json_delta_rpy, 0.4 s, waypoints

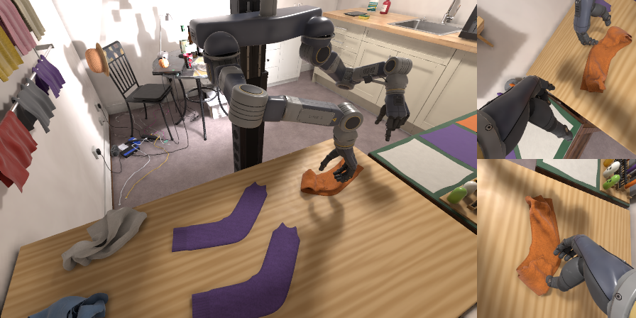R 461 31 862, -22 -38 -90, 45 78 -44, 49, tips 14 15 124, 21 79 125, 4 79 125, -13 79 121, -28 81 109. L 424 319 924, 0 0 -100, -85 52 0, 70, tips 15 12 123, 15 -103 125, 6 -43 74, -10 -40 66, -22 -39 60. Base. Camera 836 -507 1449, -67 31 -67, 44 90 -3

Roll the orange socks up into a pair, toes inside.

{"right": {"position": {"x": -2.1, "y": -2.9, "z": 9.5}, "rotation": {"roll": 5.5, "pitch": -2.8, "yaw": 0.3}, "grip": 0.57, "thumb": {"thumb_x": 0.1, "thumb_y": -3.1, "thumb_z": 0.0}, "index": {"index_x": 0.0, "index_y": 3.7, "index_z": 0.0}, "middle": {"middle_x": 0.0, "middle_y": 2.5, "middle_z": 0.0}, "ring": {"ring_x": 0.0, "ring_y": 2.8, "ring_z": 0.0}, "little": {"little_x": 0.0, "little_y": 3.5, "little_z": 0.0}}, "left": {"position": {"x": 0.0, "y": -0.1, "z": 0.1}, "thumb": {"thumb_x": 0.0, "thumb_y": 0.0, "thumb_z": 0.2}, "index": {"index_x": -0.2, "index_y": -2.9, "index_z": -1.0}, "middle": {"middle_x": 0.0, "middle_y": 0.0, "middle_z": -0.1}, "ring": {"ring_x": -0.1, "ring_y": -0.1, "ring_z": 0.5}, "little": {"little_x": 0.3, "little_y": 0.1, "little_z": 0.5}}, "base": {"forward": -0.2, "left": -0.3, "turn_left": 0.0}}
